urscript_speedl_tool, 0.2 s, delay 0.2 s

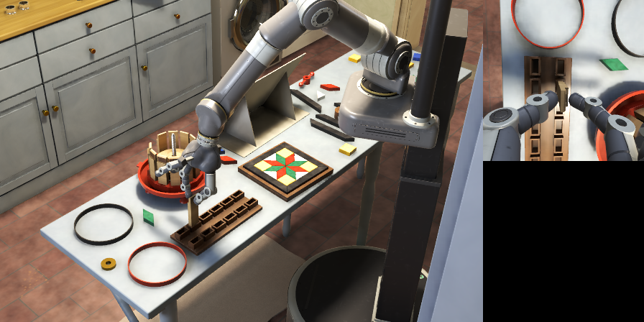R -132 1226 1542, -23 96 -13, -72 -8 68, 14, tips 0 -20 176, 30 124 157, 0 18 178, -30 122 159. Base. Camera 2147, 0 58 81, 100 -1 0

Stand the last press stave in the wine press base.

speedl(in_tool([-0.001, -0.001, 0.007, 0.00, 0.00, 0.00]), a=5)
rq_move(244)
set_thumb([0.000, 0.023, 0.000])
set_index([0.000, 0.000, 0.000])
set_middle([0.000, -0.021, -0.001])
set_ring([0.000, -0.007, 0.006])
set_base([0.000, 0.000, 0.00])
